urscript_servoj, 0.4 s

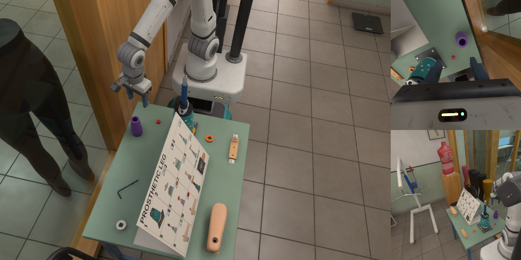R joints 27 8 118 0 55 -6, 426 -189 230, -1 0 -100, -36 -93 0, 60. Torso joints 377. Base. Camera 1109 108 1105, -56 -5 -82, -19 98 6
servoj([0.4777, 0.1337, 2.0591, -0.0001, 0.9565, -0.1081])
rq_move(117)
set_torso([0.377])
set_base([0.000, 0.000, 0.0000])

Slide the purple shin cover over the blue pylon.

servoj([0.4992, 0.3103, 2.1076, -0.0086, 0.7296, -0.0178])
